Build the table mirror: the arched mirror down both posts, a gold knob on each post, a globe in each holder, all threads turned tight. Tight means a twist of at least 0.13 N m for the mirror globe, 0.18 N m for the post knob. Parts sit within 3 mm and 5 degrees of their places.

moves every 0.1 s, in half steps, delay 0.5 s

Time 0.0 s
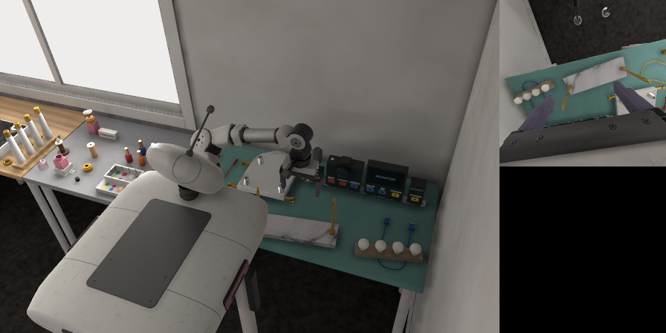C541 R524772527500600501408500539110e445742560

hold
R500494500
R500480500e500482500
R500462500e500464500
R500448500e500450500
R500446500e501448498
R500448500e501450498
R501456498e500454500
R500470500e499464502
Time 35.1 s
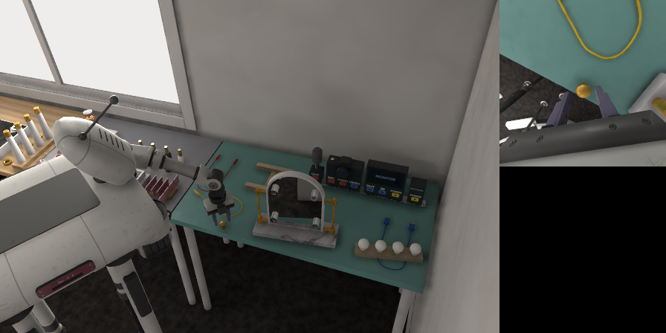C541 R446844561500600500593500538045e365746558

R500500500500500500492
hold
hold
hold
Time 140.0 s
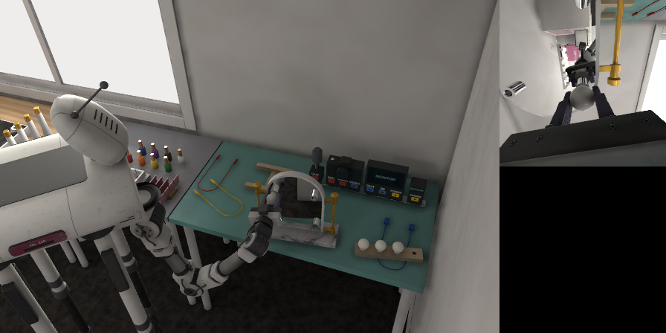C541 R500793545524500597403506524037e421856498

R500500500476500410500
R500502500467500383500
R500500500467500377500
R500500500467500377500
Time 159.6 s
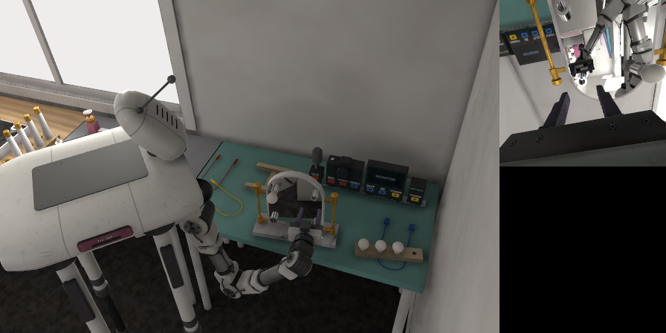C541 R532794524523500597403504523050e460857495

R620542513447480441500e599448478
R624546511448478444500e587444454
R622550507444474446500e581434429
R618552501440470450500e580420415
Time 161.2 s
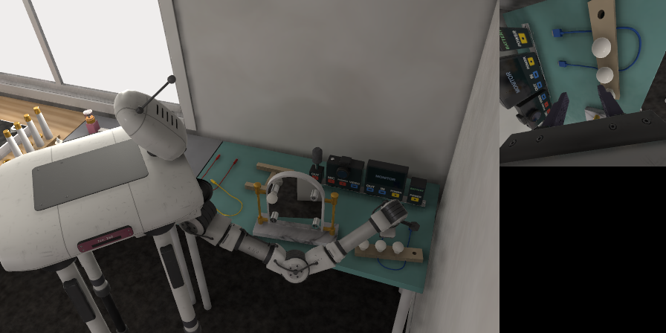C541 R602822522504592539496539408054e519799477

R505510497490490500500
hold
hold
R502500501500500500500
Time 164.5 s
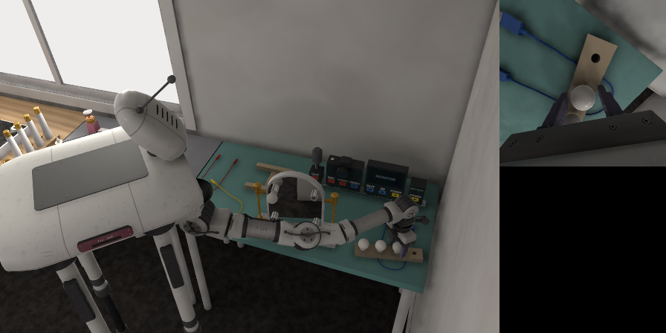C541 R612845516500600500538500408054e525790491

R500500500500500500496
hold
R500500500500500500496
hold
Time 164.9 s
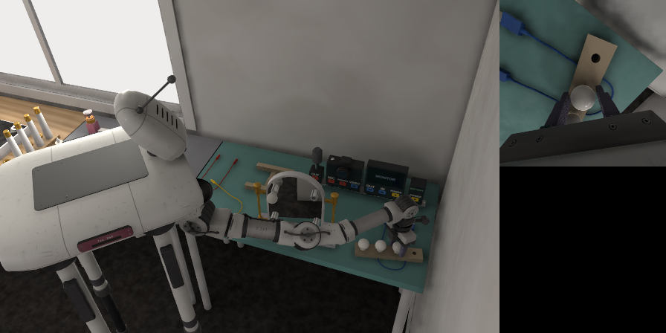C541 R612845516500600500538500408044e525790491

R500500500500500500496
hold
hold
hold
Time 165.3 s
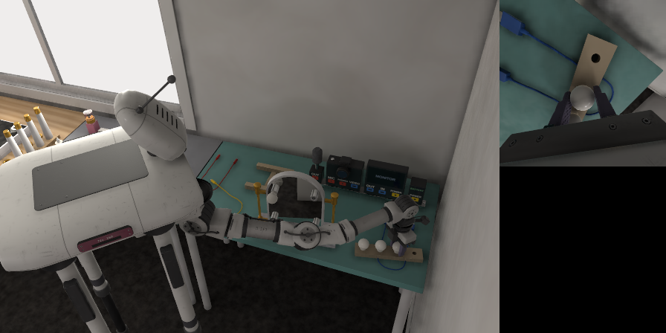C541 R612845516500600500538500408038e525790491

hold
R500478500503496500500
R497454500507490498500
R492432504515474491500
R481428505524456483500e481530427
R468428508534436473500e462556409
R455432508538422464500
R441440510539414454500
R431446510538412446500
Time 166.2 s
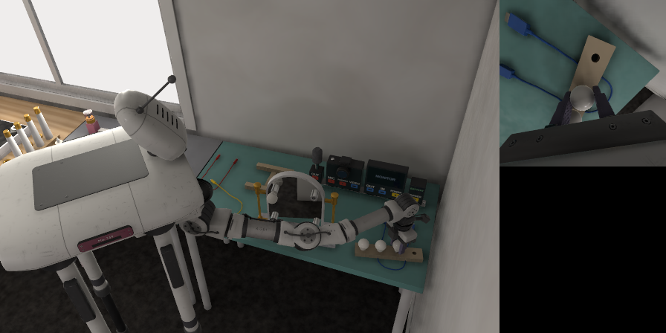C541 R612841516501600502541501409038e525789489

R421450509535414439500
R414454506530418432500
R405456504527422427500e409596470
R398458504523424422500
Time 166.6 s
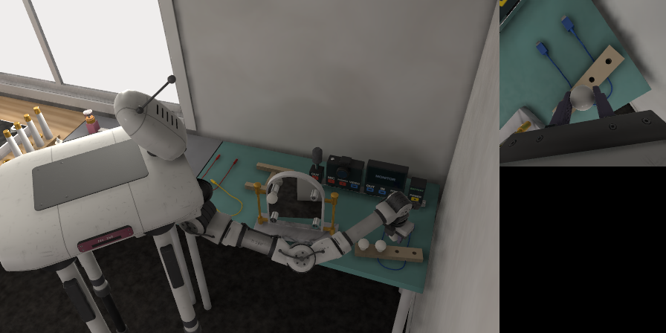C541 R606827517512596524574507433038e518798472

R389458502521430418500
R383456500521438415500
R377456498521448415500
R374454498520454414500
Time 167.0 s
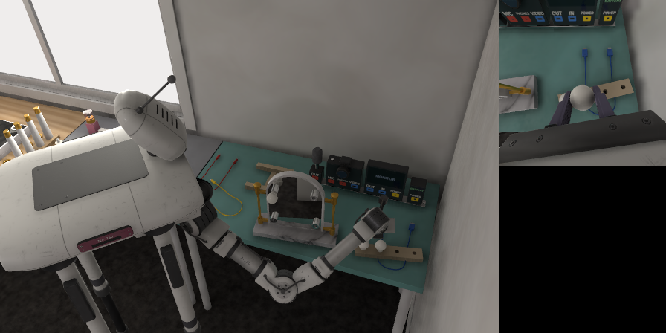C541 R589816519525576559596475490038e498820457

R376452499521462412500
R379452505522468410500
R396458513523476416500
R418464520520482426500
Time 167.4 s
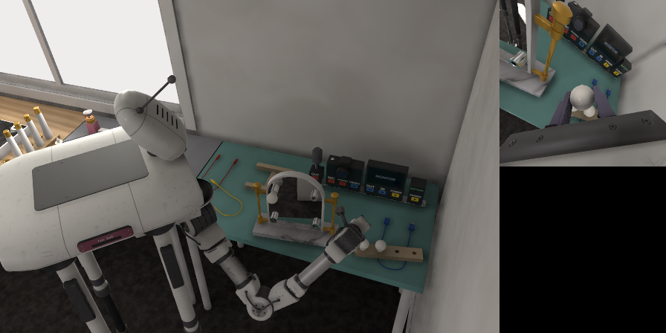C541 R570809519528553580571432520038e483834457

R448476518515490446500
R472486516510494465500
R490494510505498484500
hold
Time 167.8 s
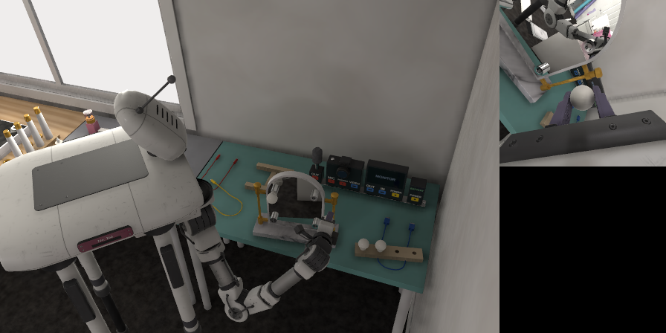C541 R545799519528523593514403520038e464849468

R500500500
hold
hold
R505502517500498500500
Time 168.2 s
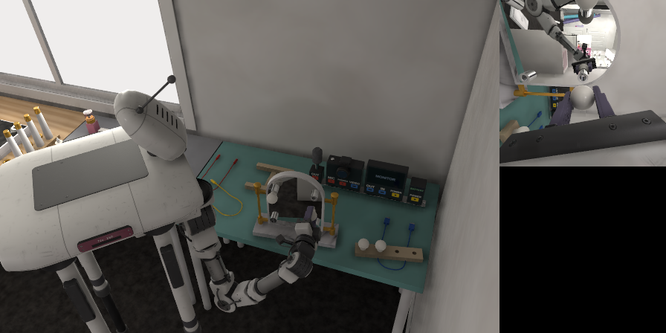C541 R533793523525501597471405508038e455856481

R508504535
R511506547
R511504544501500498500
R510502533
R507500523
R503500515
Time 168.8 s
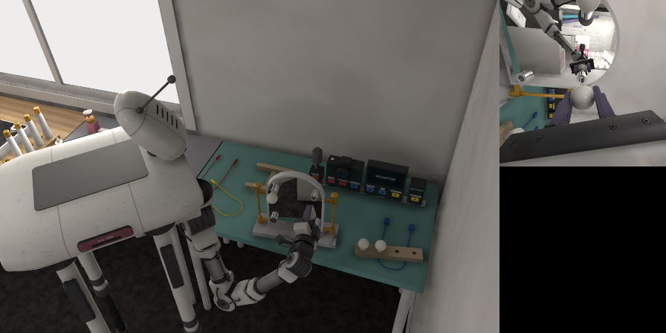C541 R533793524524500597471405508038e455856482

R501500508501500508500
R500502503511500547500
R500502503523498587500
R500502503531498613500
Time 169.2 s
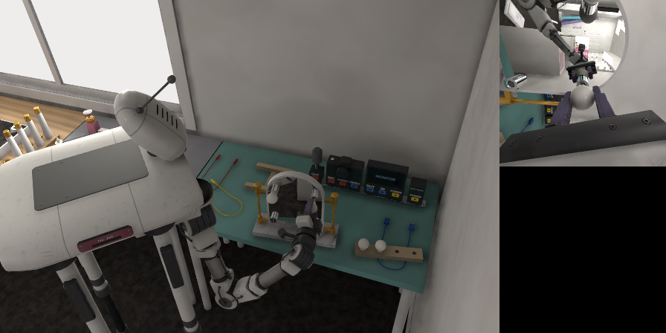C541 R535794532524500597470405507038e456856484

R500502503531498619500
R500502503530498620500
R500502503530498620500
R500502503532498622500
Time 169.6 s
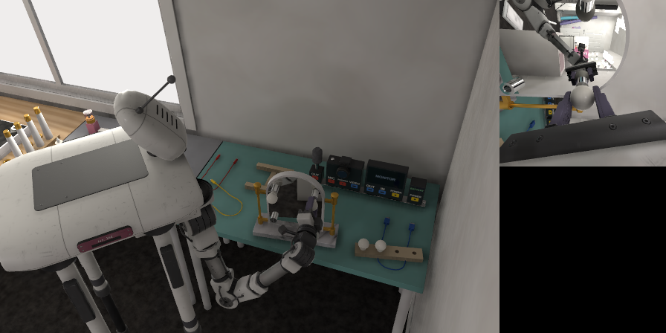C541 R536794534524500597489401502038e456856485

R500502503532498622500e497500495
R500500503531498619500
R500500503531498619500
R500500503530498620500
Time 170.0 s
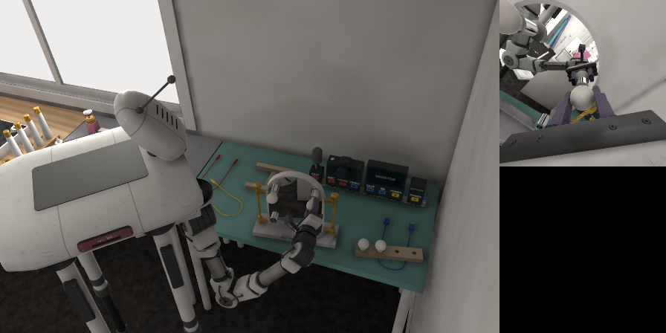C541 R536794534524499597564424484038e455857485

R500500503532498622500
R502500501533498620500
R502500501533498620500
R502500501533498620500
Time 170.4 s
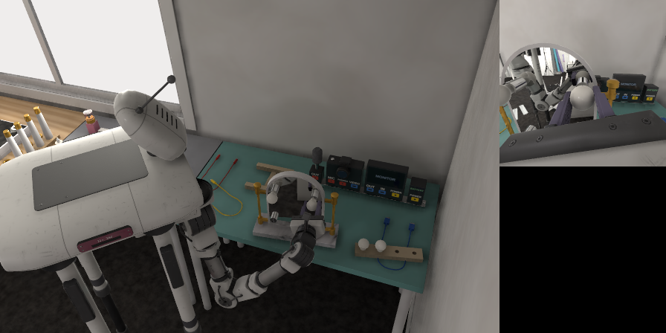C541 R535795534524499597596489476038e455857485

R503500502531498619500
R503500502531498619500e502498491
R503500502532498622500
R503500502532498622500
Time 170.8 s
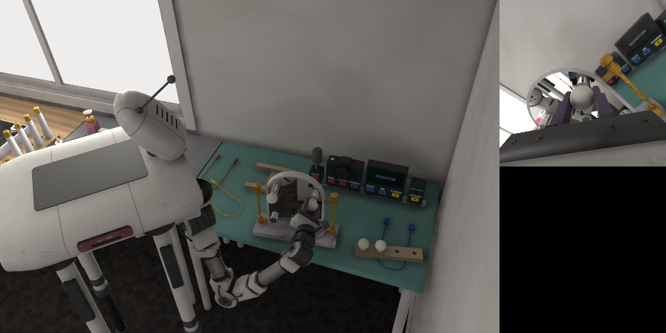C541 R535795534524500597572567482038e455857485

R504500501530498620500
R504502501530498620500
R504502501530498620500
R503502502530498620500
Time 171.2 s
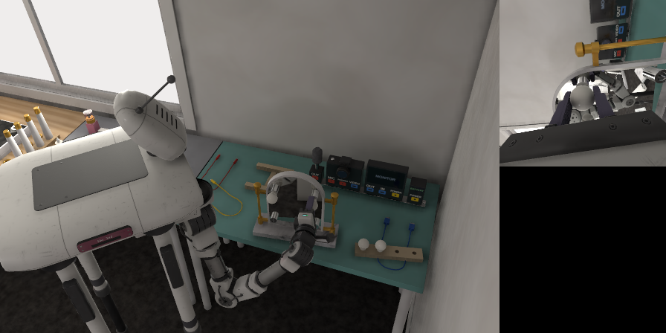C541 R535794535524500597490599503038e455857484

R503502500528498616500
R501502496524498595500
R499502492517498566500e499498489
R499502492508498535500
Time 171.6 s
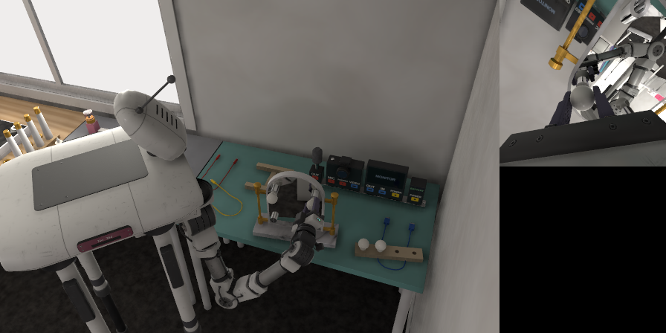C541 R535794535524499597421558520038e455856484

hold
hold
hold
R498502493499500502510
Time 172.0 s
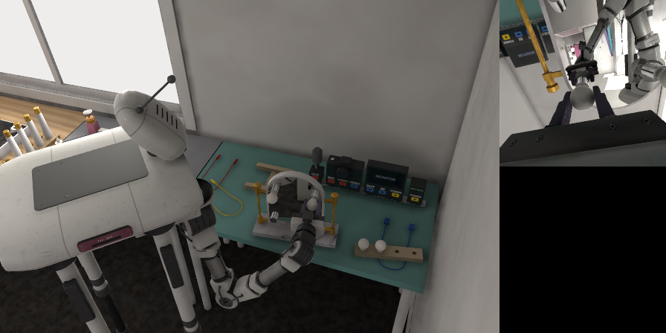C541 R535794535524500597403495524038e455856484

R498502493499500502509
hold
hold
R500500500494500475500
R502500501482500430500
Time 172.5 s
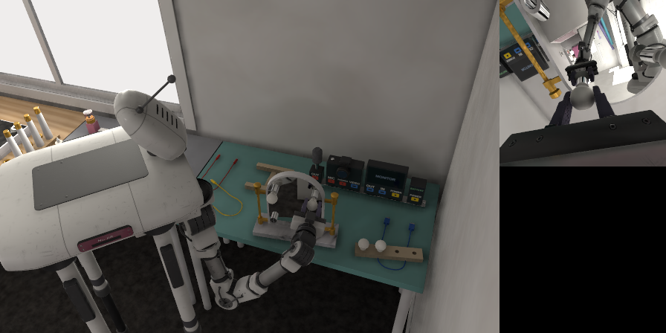C541 R535794534524500597405479523038e455856483

R500500503472500394500
R500500503468500378500
R502500504468502376500
R502502504468502376500
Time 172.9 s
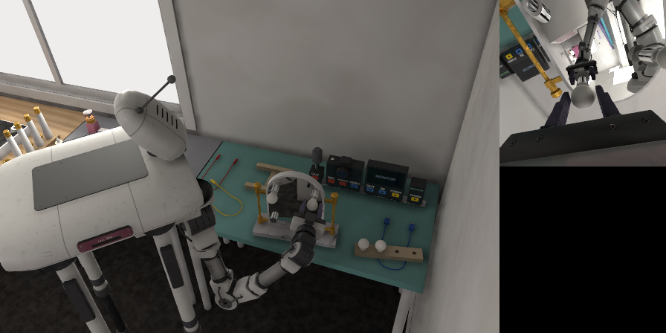C541 R535794533524500597405479524047e455856483

R500502503467502377500
R500500503468502378500
R500500503468502378500
R500500503468502376500e498500496
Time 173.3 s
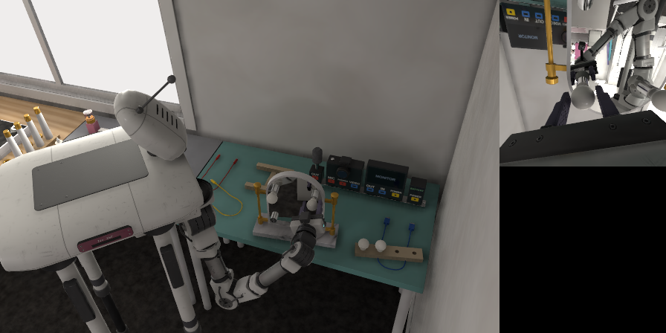C541 R535794534523500597416550520047e455856484

R500500500468502376500
R501500498467502377500
R500500500467500377500
R500500500467500377500
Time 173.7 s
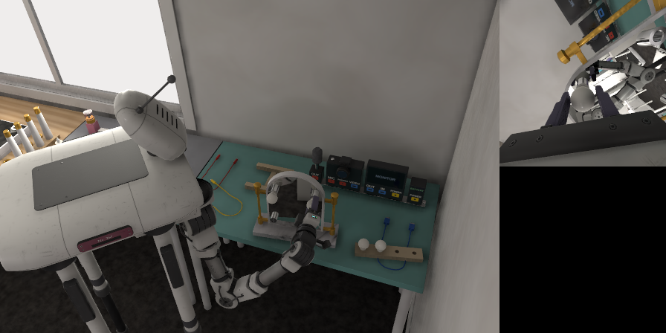C541 R535794535524500597483598504047e455856485

R500500500467500377500
R500500500470502377500
R500500500470502377500
R500500500470502377500
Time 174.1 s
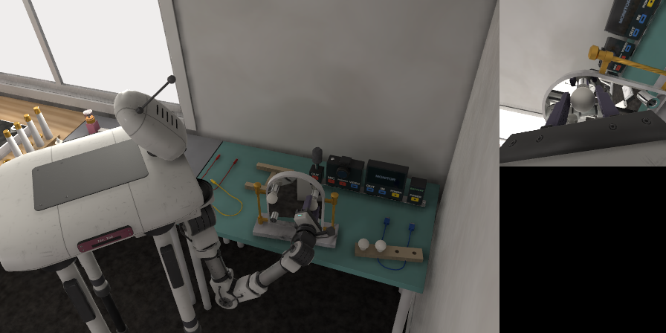C541 R536794535524500597554583487047e455856484

R500500500467502377500
R499500502467502377500
R500500500467502377500
R500500500467500377500e499500494
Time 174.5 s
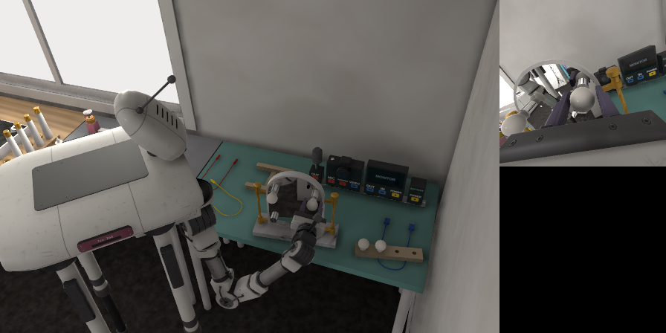C541 R535794535524500597597500476047e455857485

R500500500467500377500
R500500500468502376500
R500502500475502402496
R500500500486500446500
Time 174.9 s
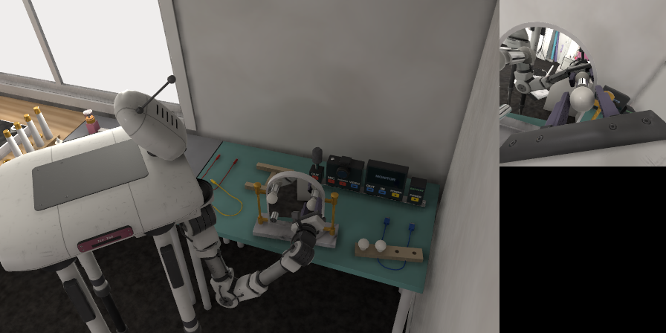C541 R535794535524500597562423484047e456857485

hold
R500500500498500499496
hold
R500500500500500500496
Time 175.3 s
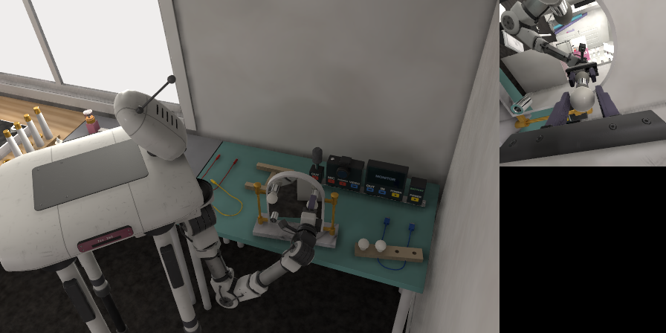C541 R535794535524500597483401504047e455857485

hold
R500500500500500500496
R500500500507500526500
R500500500518500570500
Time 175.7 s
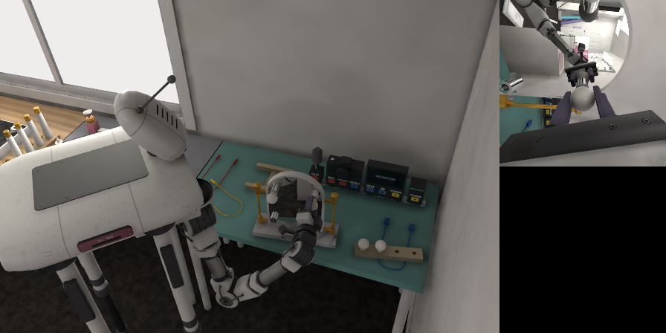C541 R535794535524500597470405507039e456857485

R500500500528498606500
R500500500532498622500
R500500500532498624500e499498492
R500500500532498624500
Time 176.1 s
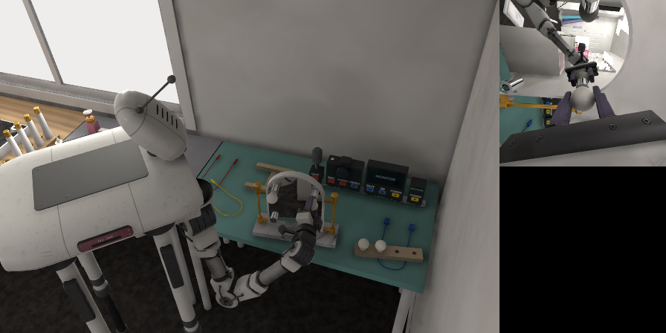C541 R535794535524500597471405507038e456857485

R500500500532498622500
R500500500532498622500
R500500500532498624500
R500500500532496624500
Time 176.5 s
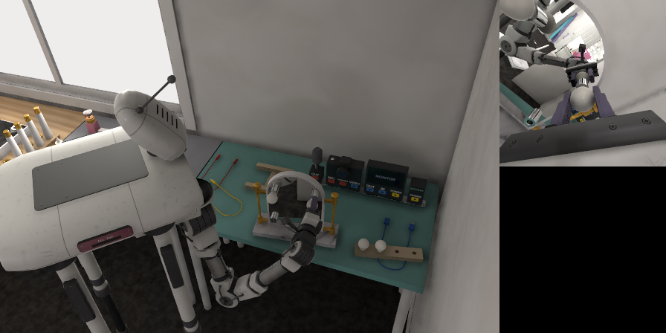C541 R535794535524500597550414487038e455857485

R500500500532496624500
R500500500533496623500
R500500500533498623500
R500500500533498623500e499500492
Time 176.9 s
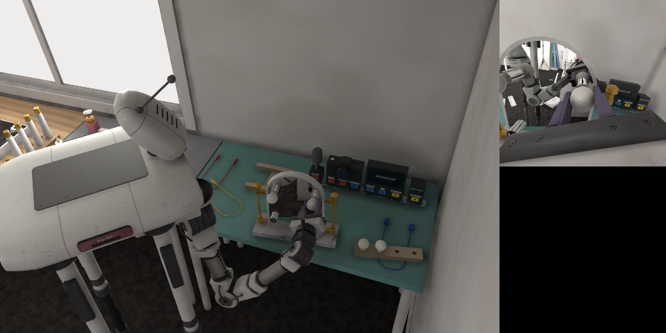C541 R535794535525500597593473476038e455857485

R500500500533498623500
R500500500533498623500
R500500500533498623500
R502500501533498623500
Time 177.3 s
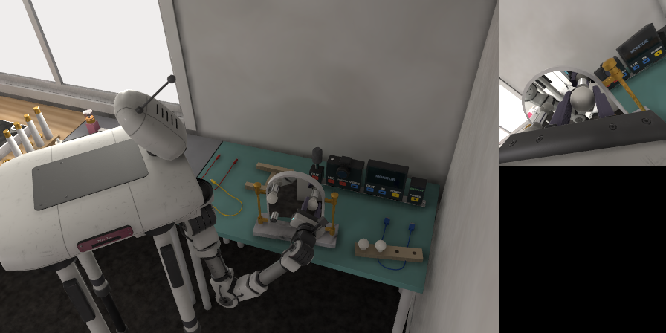C541 R535794535524500597573565482038e455856485

R502500501533498623500
R502500501533498623500
R500500500532498624500
R500500500532498624500
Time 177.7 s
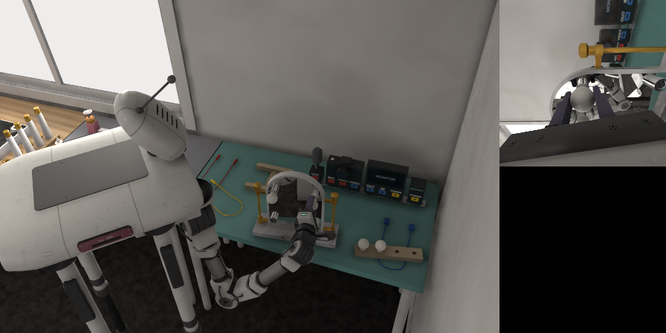C541 R535794535524500597509600498038e455856484

R500500500532498624500
R500500500533496623500e500498490
R500500500527496598510
R500500500514498554509
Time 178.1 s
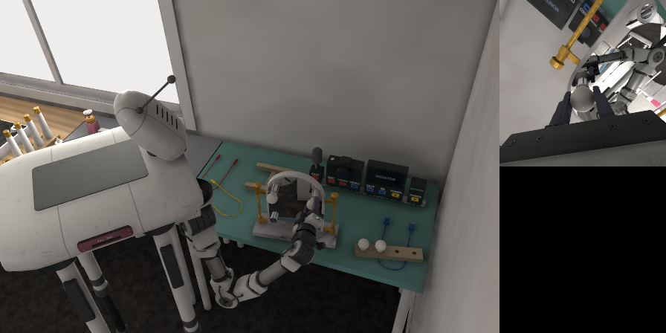C541 R535794535524500597425563519038e455857485

hold
hold
hold
hold
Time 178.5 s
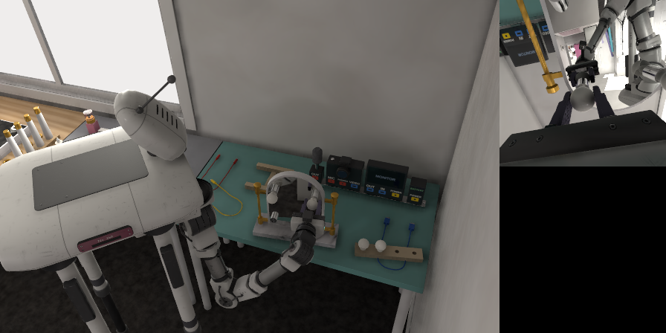C541 R536794535525500597403493524038e455857485

R500500500494500475500
R500500500482500430500
R500500500472500394500
R500500500468500378500
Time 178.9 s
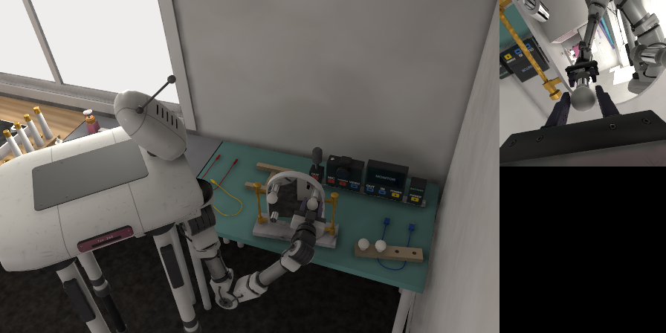C541 R536794535524500597405478524047e455856484

R500502500467502377500
R500502500468502376500
R500500500468502376500
R500500500468500378500
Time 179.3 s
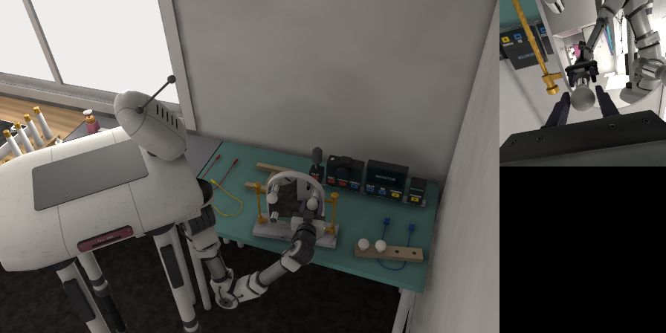C541 R536794535524500597403509524047e455856484

R500500500468502378500
R500500500467502377500e499500494
R500500500468502376500
R500500500468502376500
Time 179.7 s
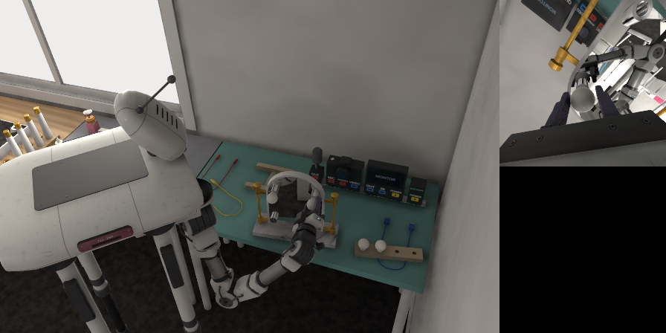C541 R536794535524500597454588512047e455856485

R500500500468500378500
R500500500467502377500
R500500500467502377500
R500500500468502376500
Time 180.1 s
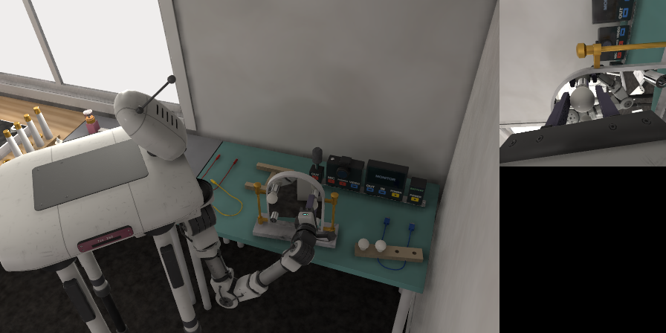C541 R536794535524500597525597494047e456857485

R500500500468500376500
R500500500468500378500
R500500500468502378500
R500500500467502377500e498498496
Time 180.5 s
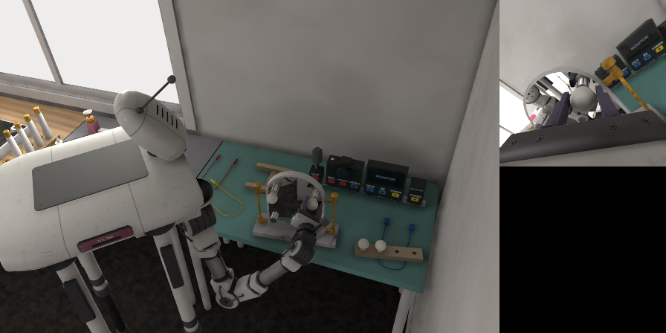C541 R536794535524500597592532477047e456857485

R500500500468502376500
R500500500468500376500
R500500500467500377500
R500500500467502377500
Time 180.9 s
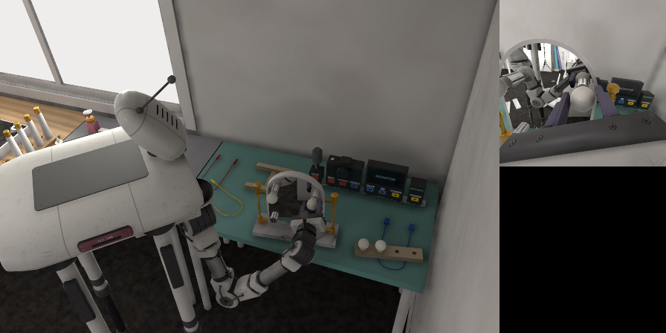C541 R536794535524500597583448479047e456857485

R500500500474502403496
R500500500486500446500
hold
hold
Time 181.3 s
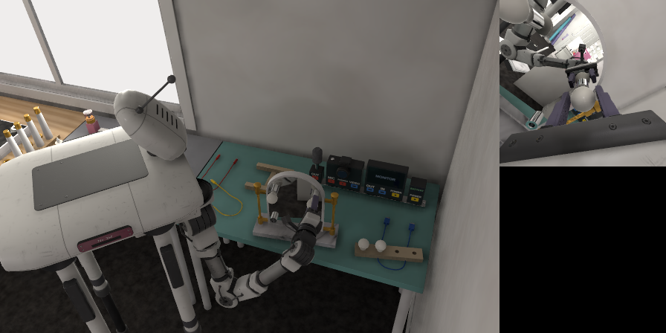C541 R535794535523500597525403494047e455857485

R500500500502500501496
hold
R500500500500500500496
hold
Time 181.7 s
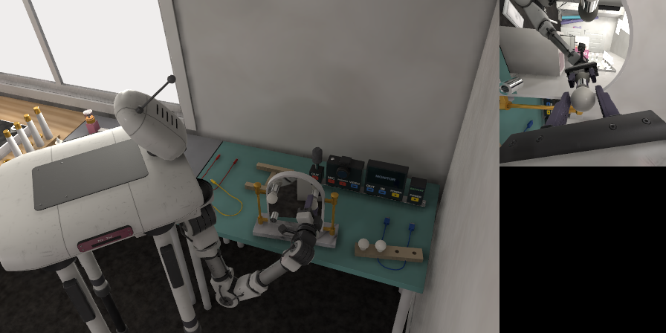C541 R536794535524500597470405507046e456857485

R500500500499500502496
hold
hold
hold
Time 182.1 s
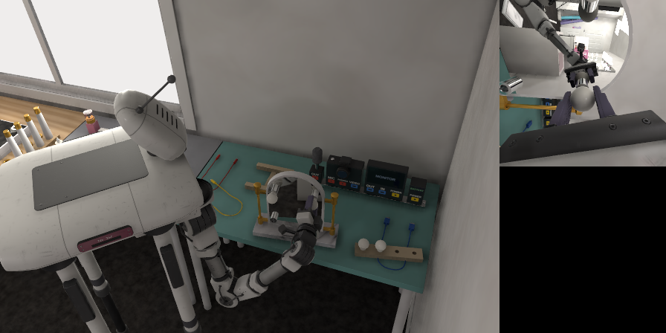C541 R535794535524499597470405507038e456857485

R502500501511500547500
R502500501524500593500
R502500501530500620500e499500494
R502500501530498623500
R500500500532498624500
R500500500532498624500
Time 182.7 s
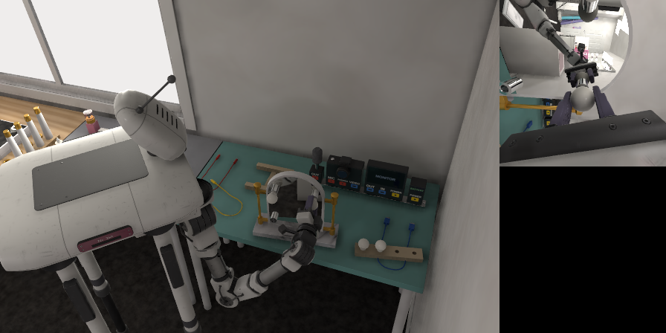C541 R535794535523500597472404506038e456856485

R500500500532498624500
R500500500532498622500
R500500500532498622500
R500500500533496623500e502498491
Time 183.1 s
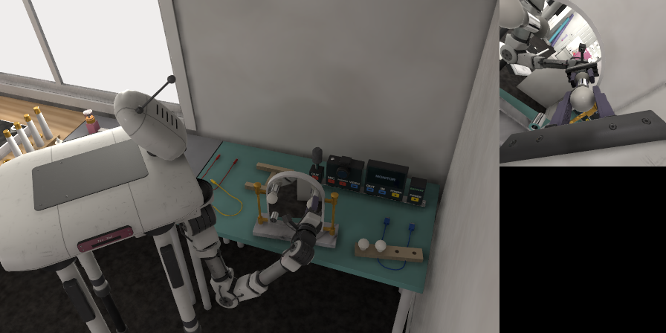C541 R536794535524500597550414488038e455857485

R500500500532496624500
R500500500532496624500
R500500500533498623500
R500500500533498623500
